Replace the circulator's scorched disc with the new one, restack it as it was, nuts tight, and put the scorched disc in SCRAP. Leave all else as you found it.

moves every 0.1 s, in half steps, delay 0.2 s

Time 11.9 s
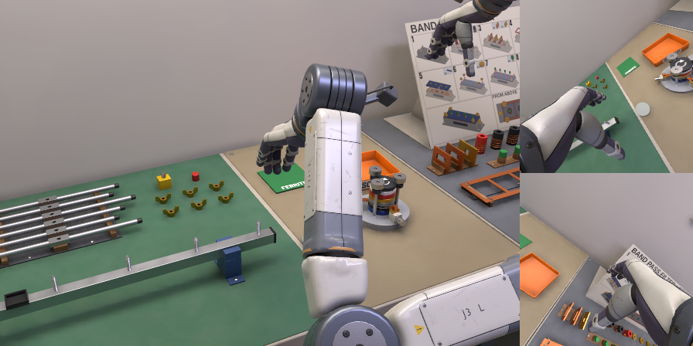C530 R596606544500600500457500590096t515488623i521606624m504606625r487607622l472604602e684589520 L514623453500600500543500410096t515512623i521394624m504394625r487393622l472396602e523627367

hold
R500496500 L500494500
R500482500e500482500 L500482500e500482500
R500464500e500464500 L500464500e500466500
R500448500e500450500 L500450500e500448498
R502444498e498448498 L500444500e500438496
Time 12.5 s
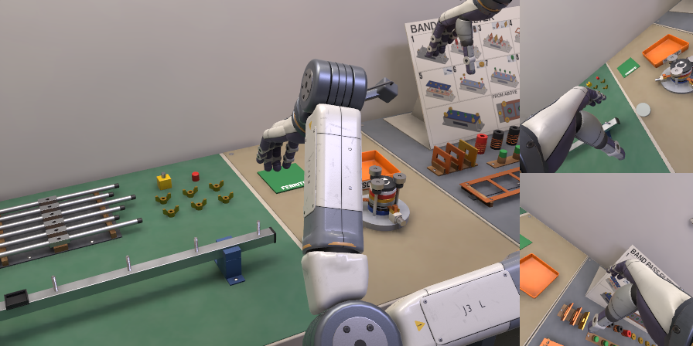C530 R596604544500600500457500590096t515488623i521606624m504606625r487607622l472604602e684588520 L514621453500600500543500410096t515512623i521394624m504394625r487393622l472396602e523626367

R500446500e498450498 L500446500e500444496
R500452500e500452500 L500452500e500452500
R500460500e502456502 L500460500e500466504
R500476500e504470504 L500476500e502482506
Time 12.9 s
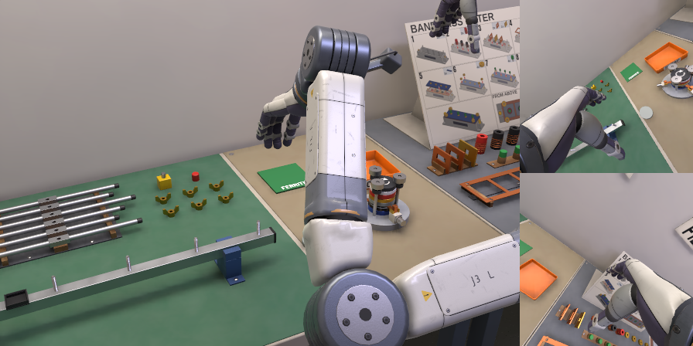C530 R596593544500600500457500590096t515488623i521606624m504606625r487607622l472604602e684577520 L514610453500600500543500410096t515512623i521394624m504394625r487393622l472396602e523614367

hold
hold
hold
hold
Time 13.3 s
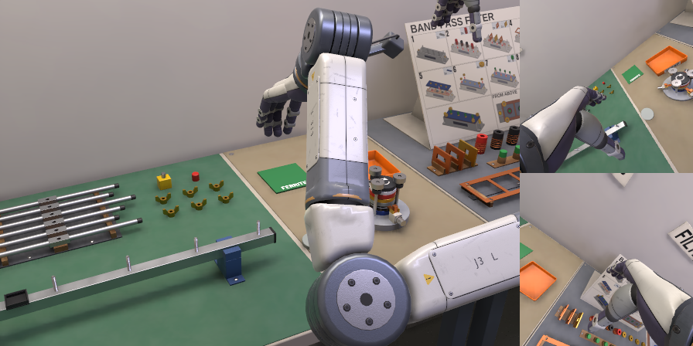C530 R596588544500600500457500590096t515488623i521606624m504606625r487607622l472604602e684571521 L514606453500600500543500410096t515512623i521394624m504394625r487393622l472396602e523610367

hold
B500501501
B500506509
B500515524
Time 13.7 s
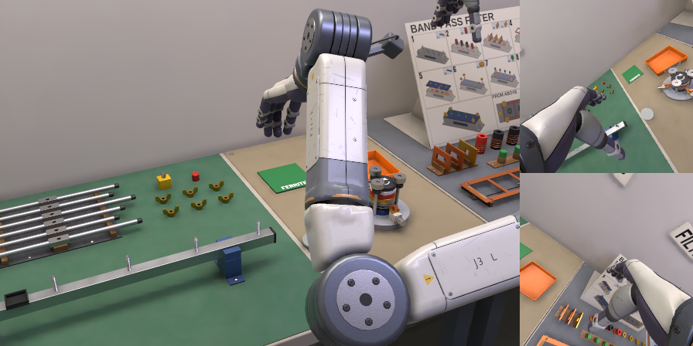C530 R596588544500600500457500590096t515488623i521606624m504606625r487607622l472604602e684571521 L514606453500600500543500410096t515512623i521394624m504394625r487393622l472396602e523610367

B500526541
B501535555
B503540564
B506542566
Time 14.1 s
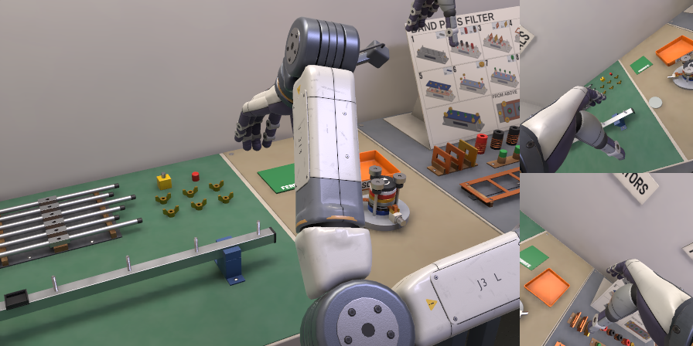C530 R577588534500600500449500586096t515488623i521606624m504606625r487607622l472604602e671571519 L503606437500600500551500414096t515512623i521394624m504394625r487393622l472396602e520610355

B507540562
B507535556
B507526545
B506516529
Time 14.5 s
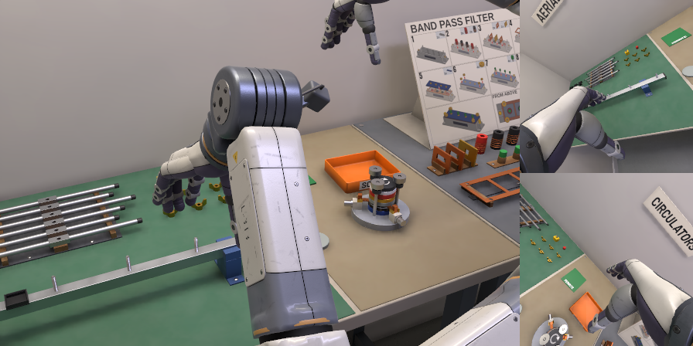C530 R535589508500600500433500575096t515488623i521606624m504606625r487607622l472604602e631571512 L481606398500600500567500425096t515512623i521394624m504394625r487393622l472396602e515610322

B503507512
hold
hold
hold
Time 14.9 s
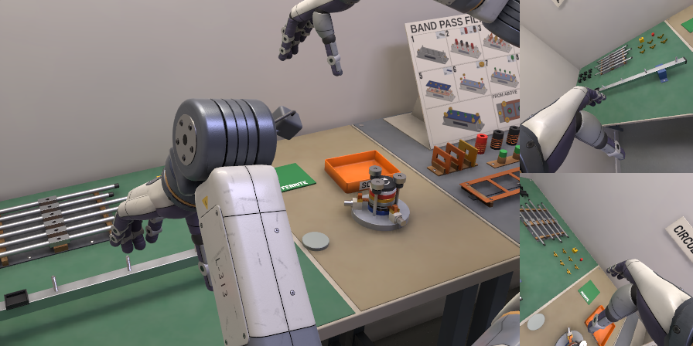C530 R520589498500600500428500569096t515488623i521606624m504606625r487607622l472604602e611571507 L475606384500600500572500430096t515512623i521394624m504394625r487393622l472396602e514610307

hold
hold
hold
hold
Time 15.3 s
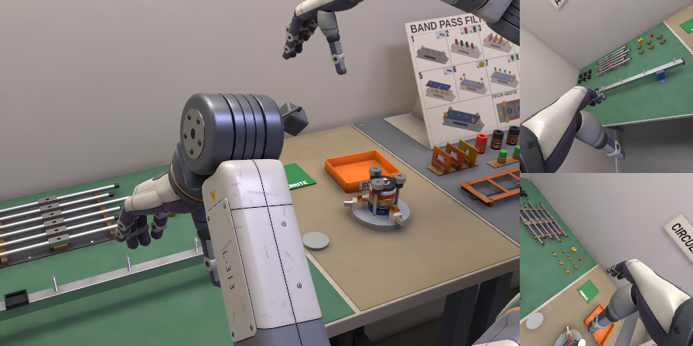C530 R521588498500600500428500570096t515488623i521606624m504606625r487607622l472604602e612571507 L476606385500600500572500430096t515512623i521394624m504394625r487393622l472396602e515610308

hold
hold
hold
hold
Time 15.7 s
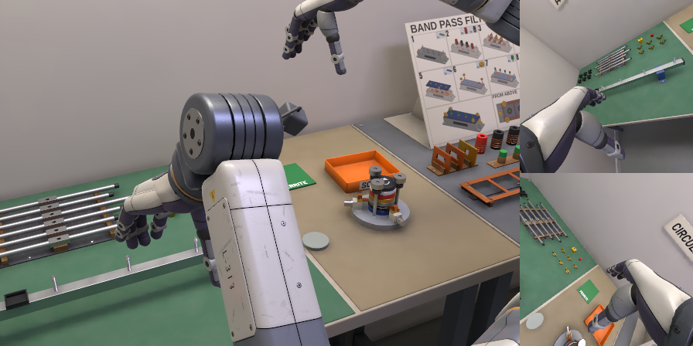C530 R521588498500600500428500570096t515488623i521606624m504606625r487607622l472604602e612571507 L476606385500600500572500430096t515512623i521394624m504394625r487393622l472396602e515610307

Ri501500500r500492501l500499501
Ri502500500m501500500r500462496l502480507
Rm502500500r502437471l505448499
Ri502500500m502500500r502445450l507437472
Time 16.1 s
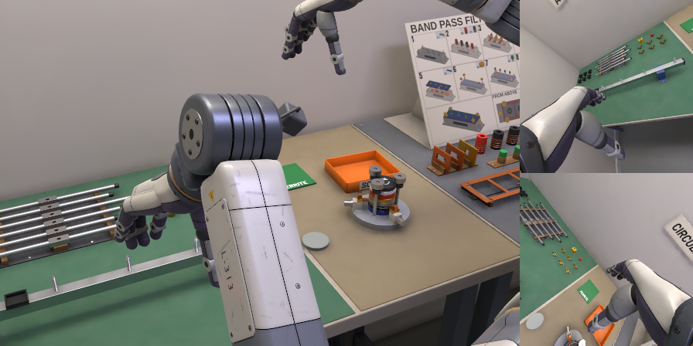C530 R521588498500600500428500570096t515488623i522605624m504606625r488602622l472603603e612571507 L476606385500600500572500430096t515512623i521394624m504394625r487393622l472396602e514610307

Rr502471453l505457453
Rr501494474l502484460
Rl500500480
Rr501500498l501500497
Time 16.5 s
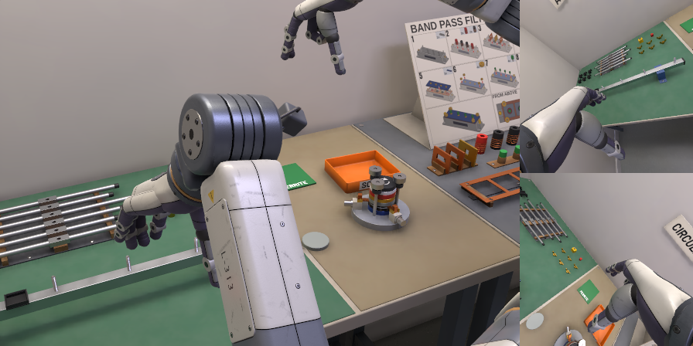C530 R521588498500600500428500570096t515488623i524605624m506606625r489540574l479538572e612571507 L476606385500600500572500430096t515512623i521394624m504394625r487393622l472396602e514610307

R506508498500512500500t500511501i500485501m500488500r500500495l501500497
R520520497500532500500t500512501
R534536496500556500500t500513501i500487500m500488500e500488496
R548548494500578500500t500512500i500490500m500488500e507462488
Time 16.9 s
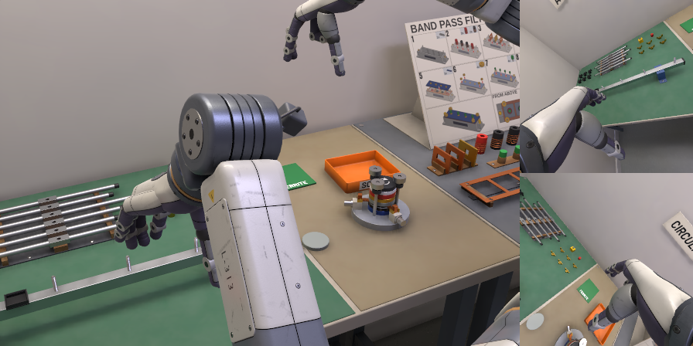C530 R522589498500600500432500574091t515493624i524597626m506600625r490540568l479539561e612571507 L476606385500600500572500430096t515512623i521394624m504394625r487393622l472396602e514610307

R557556491500592500500t500513500i500488500m500488500e505438476
R563560491500600500500t500512500i500488500m500488500e500426462
R565564491500604498500t500511500i500489500m500488500e492428452
R564564493500606498500t500511500i500489500m500488500e485434443
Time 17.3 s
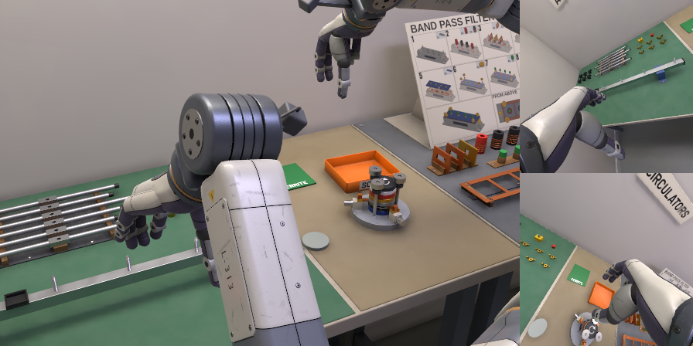C530 R530598497500600500472500596064t515507624i524584626m506587625r490540566l479539560e613565505 L476606385500600500572500430096t515512623i521394624m504394625r487393622l472396602e514610307

R562562493500606500500t500510500i500495500m500488500e483448447
R562562493500606500500t500509500i500495500m500495500e481482471
R562562493498602500500t500503500m500496500e484514497
R558560493498598498500t500499500i500499500m500499500e491530516
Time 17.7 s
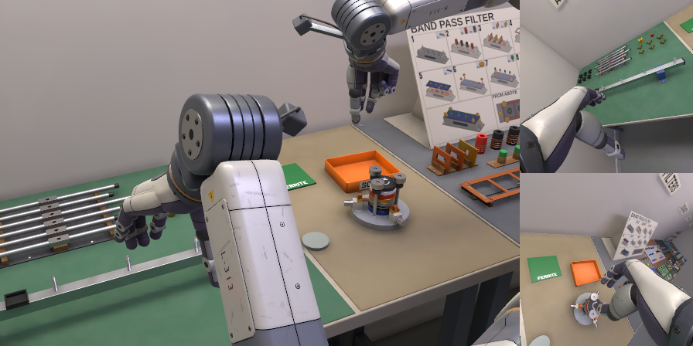C530 R545612495499600501551500586035t515521624i524571626m506571626r490540566l479539560e611552496 L476606384500600500572500430096t515512623i521394624m504394625r487393622l472396602e514610307

R550552494498582498500t500506499i499495499m500494499r500501499l500500499e499530522
R538540494498564500500t500501500i500499500m500499500r500501500l500501500e505522520
R526526495498542500500t501509498i500495499m500496498r500501499l500500499
R512512497498520500500t500499500i500502500m500502500r500500501l500500501
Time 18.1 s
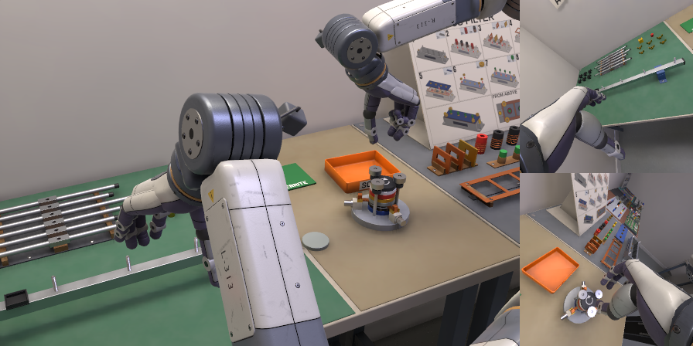C530 R556624494500600501592500540027t515525624i523568625m506567625r490540566l479539559e609556497 L476606385500600500572500430096t515512623i521394624m504394625r487393622l472396602e514610308

hold
R498500500
hold
R498498500500502500500
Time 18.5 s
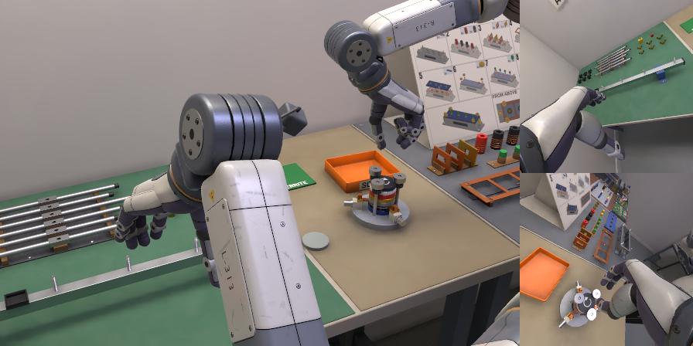C530 R558626493500600500596500527027t515526624i523568625m506568625r490540566l478539560e610557499 L476606385500600500572500430096t515512623i521394624m504394625r487393622l472396602e514610307

R498486498500512500500
R498476498500528500500
R496484494500558500500
R492502492500586500500
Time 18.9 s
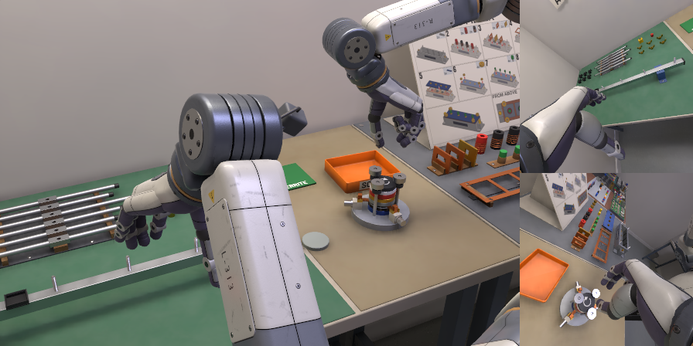C530 R558624493500600500598500522028t515526624i523569625m506568625r490540566l478539560e610557499 L476606385500600500572500430096t515512623i521394624m504394625r487393622l472396602e514610307

R491516490500604500500
R489520489500612500500e513518521
R491522490500614500500e527510527
R491522488500614500500e542504534
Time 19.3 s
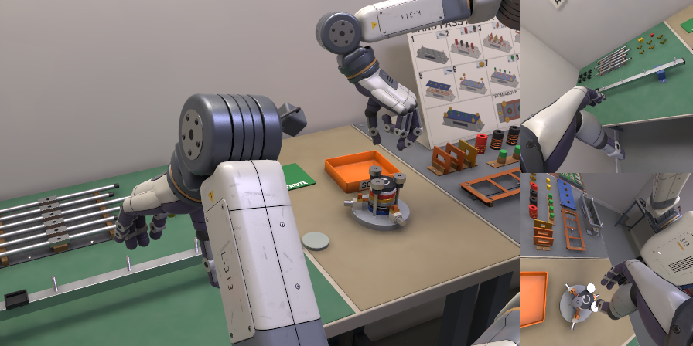C530 R556625491500600500593500463028t515525624i523569625m506568625r490540566l478539560e609560500 L476606385500600500572500430096t515512623i521394624m504394625r487393622l472396602e514610307

R493522488500616500500e560498539
R491522490500616502500e576504548
R491522490500614502500
R491522488498614502500
